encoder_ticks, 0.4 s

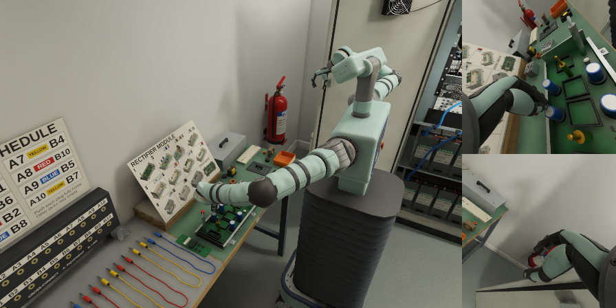R joints 134 133 -99 137 -121 102 -172, 298 -406 371, 0 0 -100, 98 -18 0, 39, tips 13 14 105, 20 64 106, 5 65 105. L joints 57 83 -80 85 147 -50 -59, 458 400 70, -2 3 -100, -49 87 3, 0, tips 13 -39 104, 20 -44 105, 5 -40 104. Torso joints 321. Base. Camera -119 1124 995, 45 -69 -57, -85 -53 -4
3568,3566,920,3608,675,3213,91,39,13,14,105,20,64,106,5,65,105,2700,2997,1136,3015,3725,1482,1375,0,13,-39,104,20,-44,105,5,-40,104,321,0,0,2048

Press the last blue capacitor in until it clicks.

3568,3564,918,3609,675,3212,93,39,13,13,105,20,64,106,5,64,105,2737,2986,1113,3100,3624,1549,1481,0,14,-48,100,19,-39,103,5,-37,102,322,0,0,2048
